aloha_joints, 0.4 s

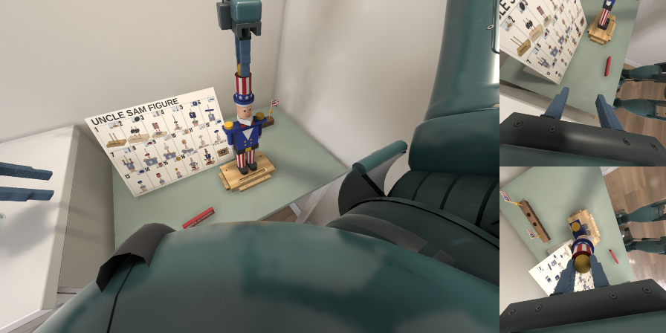R joints 136 36 -126 86 -54 90 140, 485 -231 409, 0 0 -100, -98 22 0, 27. L joints 115 67 -117 102 -53 63 -57, 461 250 283, 10 -56 -82, -99 -16 -1, 51. Torso joints 394. Base. Head -29 52. Camera 96 -36 575, 54 -30 -78, -48 -88 0
[2.008, 1.175, -2.035, 1.781, -0.931, 1.102, -0.987, 0.46, 2.381, 0.634, -2.196, 1.498, -0.945, 1.562, 2.441, 0.24, 0.394, 0.000, 0.000, 0.000, -0.500, 0.901]

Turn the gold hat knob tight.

[2.008, 1.175, -2.035, 1.781, -0.931, 1.102, -0.987, 0.46, 2.328, 0.657, -2.111, 1.494, -0.998, 1.613, 1.996, 0.38, 0.394, 0.000, 0.000, 0.000, -0.500, 0.901]
